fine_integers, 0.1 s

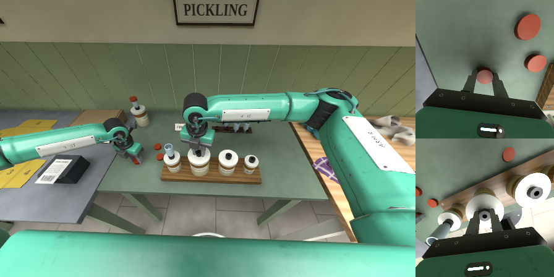R 456 50 146, 1 0 -100, -22 -97 0, 24. L 495 364 14, 0 0 -100, -23 -97 0, 36. Base. Camera 132 5 591, 67 2 -74, 3 -100 0
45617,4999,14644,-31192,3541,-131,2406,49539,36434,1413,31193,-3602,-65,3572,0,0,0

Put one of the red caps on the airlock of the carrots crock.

45578,4981,12991,-31208,3539,-66,1809,49573,36440,1359,31205,-3596,-81,2979,2,3,4
